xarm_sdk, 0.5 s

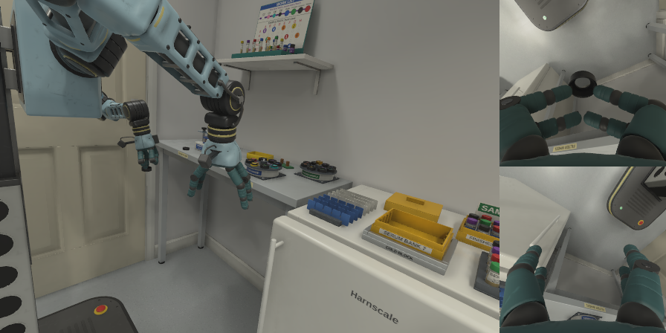R 276 -416 919, 14 9 -99, -51 86 1, 112, tips 19 -66 131, 19 66 131, -19 66 131, -19 -66 131. L 317 59 848, 23 -13 -96, 50 86 0, 24, tips 19 20 110, 19 -20 109, -19 -9 104, -19 9 104. Base. Camera -66 -839 1130, 69 68 -25, 72 -69 11
right.set_servo_cartesian([275.8, -415.5, 918.7, 179.6, 9.8, -149.7])
right.set_gripper_position(850)
right.move_thumb(18.6, -65.9, 131.1)
right.move_index(18.6, 65.7, 131.2)
right.move_middle(-18.6, 65.7, 131.2)
right.move_ring(-18.6, -65.7, 131.2)
left.set_servo_cartesian([317.1, 58.9, 847.8, -180.0, 15.2, 149.8])
left.set_gripper_position(181)
left.move_thumb(18.6, 19.8, 109.9)
left.move_index(18.6, -20.2, 109.3)
left.move_middle(-18.6, -9.0, 104.2)
left.move_ring(-18.6, 9.1, 104.4)
base.move(0.0, 0.0, 0.0)

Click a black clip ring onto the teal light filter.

right.set_servo_cartesian([275.4, -415.8, 970.6, 179.6, 9.9, -149.7])
right.move_thumb(18.6, -65.8, 131.2)
left.set_servo_cartesian([316.9, 58.2, 900.3, -180.0, 15.2, 149.8])
left.set_gripper_position(66)
left.move_thumb(18.6, 11.8, 105.8)
left.move_index(18.6, -8.5, 101.7)
left.move_middle(-18.6, -8.7, 104.1)
left.move_ring(-18.6, 8.9, 104.2)
